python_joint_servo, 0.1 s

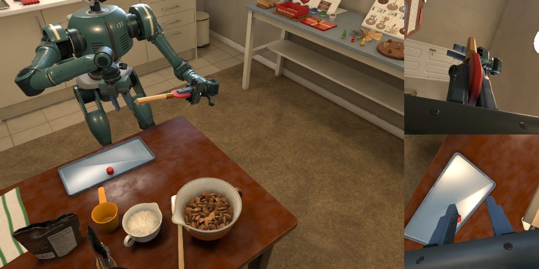R joints 88 35 -71 95 -93 98 -80, 506 -134 223, 14 11 -98, 65 74 17, 42. L joints 29 21 -13 78 -52 72 16, 532 106 202, 13 -95 28, 9 29 95, 10. Torso joints 323. Base. Camera 1492 -476 922, -62 45 -65, 60 80 -1
right.servo_j([1.544, 0.613, -1.247, 1.652, -1.630, 1.716, -1.399])
right.gripper.move(0.042)
left.servo_j([0.511, 0.362, -0.223, 1.358, -0.907, 1.253, 0.286])
left.gripper.move(0.010)
torso.move(0.323)
base.move(0.000, 0.000, 0.000)

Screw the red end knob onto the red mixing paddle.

right.servo_j([1.504, 0.652, -1.280, 1.529, -1.642, 1.705, -1.757])
left.servo_j([0.526, 0.415, -0.301, 1.356, -0.819, 1.207, 0.692])
left.gripper.move(0.000)
